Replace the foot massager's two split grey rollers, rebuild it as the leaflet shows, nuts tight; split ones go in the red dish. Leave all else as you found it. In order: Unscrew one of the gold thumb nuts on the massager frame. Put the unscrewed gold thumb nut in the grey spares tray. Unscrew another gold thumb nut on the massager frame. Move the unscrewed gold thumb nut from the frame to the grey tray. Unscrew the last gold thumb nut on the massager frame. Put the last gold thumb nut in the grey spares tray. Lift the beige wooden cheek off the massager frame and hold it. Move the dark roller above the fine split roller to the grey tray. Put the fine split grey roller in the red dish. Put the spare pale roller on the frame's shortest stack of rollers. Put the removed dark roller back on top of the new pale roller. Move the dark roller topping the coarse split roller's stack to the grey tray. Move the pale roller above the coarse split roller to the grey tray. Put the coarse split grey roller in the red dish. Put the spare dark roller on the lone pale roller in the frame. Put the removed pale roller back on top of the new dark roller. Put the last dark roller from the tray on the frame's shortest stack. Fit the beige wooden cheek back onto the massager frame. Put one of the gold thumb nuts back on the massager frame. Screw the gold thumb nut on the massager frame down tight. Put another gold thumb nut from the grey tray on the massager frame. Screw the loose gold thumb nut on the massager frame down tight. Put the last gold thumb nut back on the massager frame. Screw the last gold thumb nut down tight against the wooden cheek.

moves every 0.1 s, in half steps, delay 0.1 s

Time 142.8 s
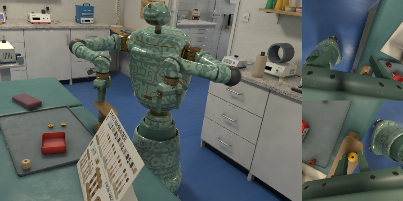C522 R448651604500600500510500600026e401594660 L530632550499600500417500445095e600591566

R501502501501390499500
R501502501501390499500
R501502501501390501500
R501502501501390501500
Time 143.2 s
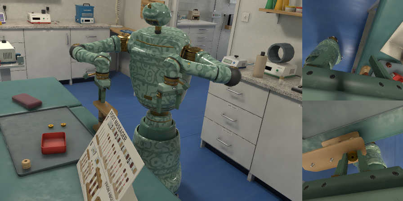C522 R448650604500600499434500575026e402601661 L531632550499600500417499445095e600591566

R501502501503390500500e508538500
R501502501503390500500
R501502501500390500500
R501502501501390499500
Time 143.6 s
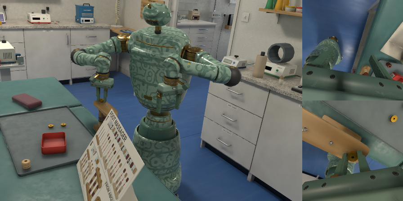C522 R448650604500600499400500501026e404608661 L530632550499600500417500445095e600591566

R501504501503390500500
R501504501500390500500e516540501
R501504501501390499500
R500500503503416500500
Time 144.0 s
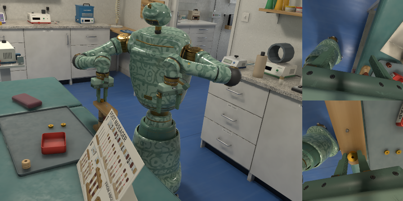C522 R448650604500600500432500427026e406615661 L531632550499600500417499445095e600591566

R501496501500460500500
R501494501500490500500
hold
hold
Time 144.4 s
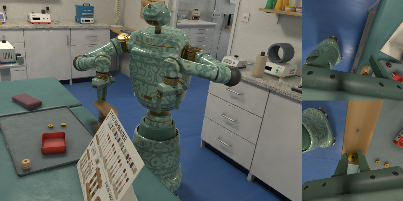C522 R448650604500600500446500416026e407616661 L530632550499600500417500445095e600591566

hold
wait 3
R497484500500504500500 L484502512
R492470500500512500500 L462506525501500499500
R479470500499528499500 L435508539
